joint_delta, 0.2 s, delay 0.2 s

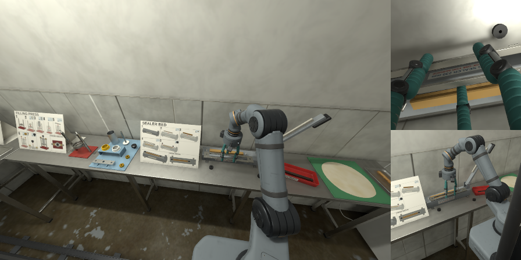R joints 17 -31 33 94 -17 62 -33, 588 43 119, -2 0 -100, -49 87 1, 68. Torso joints 730. Camera 25 180 776, 77 10 -63, 13 -99 0

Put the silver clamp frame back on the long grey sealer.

R448591629262456623423494
